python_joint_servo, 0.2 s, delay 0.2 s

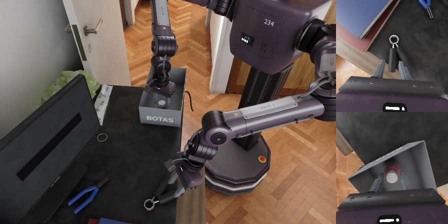R joints 110 34 -125 103 -63 11 135, 473 -169 89, -1 0 -100, 36 -93 0, 47. L joints 93 28 -110 67 -52 0 -65, 684 164 81, 37 -12 -92, -30 -96 0, 38. Torso joints 678. Camera 927 414 813, -44 -53 -73, -77 64 1
right.servo_j([1.922, 0.595, -2.189, 1.805, -1.107, 0.190, 2.362])
right.gripper.move(0.047)
left.servo_j([1.615, 0.487, -1.924, 1.172, -0.907, 0.001, -1.138])
left.gripper.move(0.038)
torso.move(0.678)

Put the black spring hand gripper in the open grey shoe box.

right.servo_j([1.980, 0.629, -2.161, 1.843, -1.155, 0.218, 2.362])
left.servo_j([1.616, 0.488, -1.923, 1.175, -0.907, 0.000, -1.137])
